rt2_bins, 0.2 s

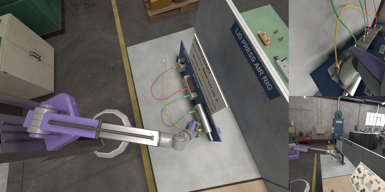R 828 -443 83, 68 -50 -54, 30 85 -42, 0, tips 19 36 104, 19 58 102, 7 32 70, -8 29 64, -17 31 56. Base. Camera 628 -396 980, 0 34 -94, 88 -44 -16

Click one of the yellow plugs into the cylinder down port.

0 131 128 128 128 128 128 255 129 131 125 129 125 126 128 128 128 128 128 128 128 128 128 128 128 128
